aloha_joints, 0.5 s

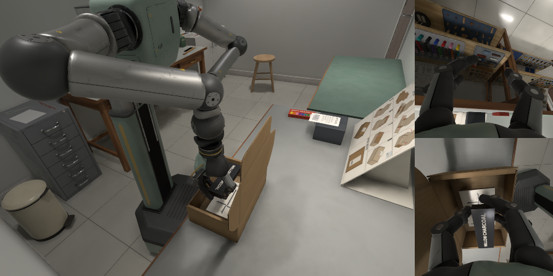R joints 104 72 -123 115 -69 -4 -36, 414 -395 886, 0 1 -100, -98 22 0, 40, tips 0 -31 144, 23 1 144, 0 26 147, -23 26 146. L joints 56 29 -120 125 -72 -75 98, 281 137 736, 41 0 -91, 0 100 0, 99, tips 0 49 145, 23 -19 146, 0 -69 146, -23 -47 147. Torso joints 768. Base. Camera 567 -808 1388, -29 76 -58, 95 30 -9
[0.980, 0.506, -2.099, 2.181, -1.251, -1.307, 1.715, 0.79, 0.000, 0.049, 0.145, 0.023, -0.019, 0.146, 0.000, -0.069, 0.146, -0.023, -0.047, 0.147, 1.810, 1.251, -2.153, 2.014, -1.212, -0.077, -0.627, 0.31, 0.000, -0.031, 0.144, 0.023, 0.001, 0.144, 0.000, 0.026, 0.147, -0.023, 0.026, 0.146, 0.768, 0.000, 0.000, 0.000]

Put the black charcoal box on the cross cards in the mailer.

[0.971, 0.510, -2.086, 2.183, -1.270, -1.311, 1.722, 0.79, 0.000, 0.049, 0.145, 0.023, -0.019, 0.146, 0.000, -0.069, 0.146, -0.023, -0.048, 0.147, 1.629, 1.180, -2.137, 1.875, -1.067, -0.126, -0.697, 0.20, 0.000, -0.020, 0.141, 0.023, 0.001, 0.144, 0.000, 0.017, 0.145, -0.023, 0.017, 0.144, 0.767, 0.000, 0.000, 0.000]
